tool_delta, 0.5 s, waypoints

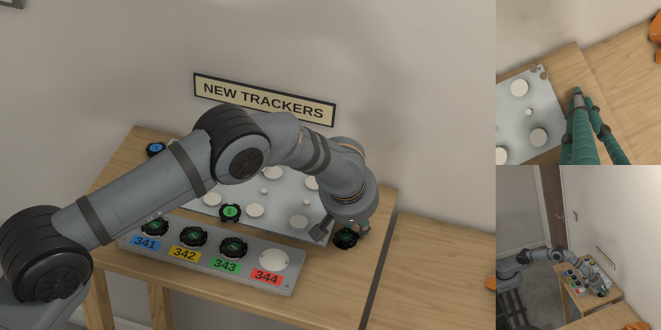R 226 1090 994, 24 88 40, 97 -23 -7, 24. Base. Camera 1104, 1 69 73, 100 -1 0

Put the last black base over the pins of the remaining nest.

R505504482498493516541
